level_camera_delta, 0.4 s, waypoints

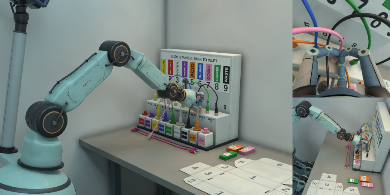R 275 416 1814, 71 37 60, 61 11 -78, 0, tips 0 -13 132, 4 0 132, -5 4 131. Base. Camera 610, 0 21 98, 100 0 0

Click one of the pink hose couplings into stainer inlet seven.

R500499500497500501500t500504498i494499497m502498498 B500500500
